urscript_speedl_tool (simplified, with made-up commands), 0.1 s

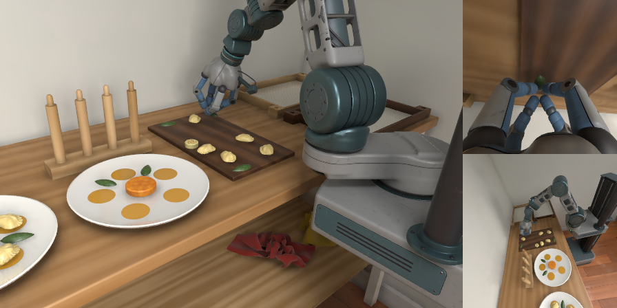R -50 375 1048, -35 90 26, -93 -31 -19, 13, tips 0 -19 156, 19 0 157, 0 13 154, -15 0 154. Base. Camera 435, 2 45 89, 100 -4 0

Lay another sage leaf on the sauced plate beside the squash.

speedl(in_tool([0.106, 0.078, -0.017, -0.14, 0.13, -0.41]), a=5)
rq_move(239)
set_thumb([0.000, 0.000, 0.000])
set_index([0.000, 0.000, 0.000])
set_middle([0.000, 0.000, 0.000])
set_ring([0.000, 0.000, 0.000])
set_base([0.000, 0.000, 0.00])
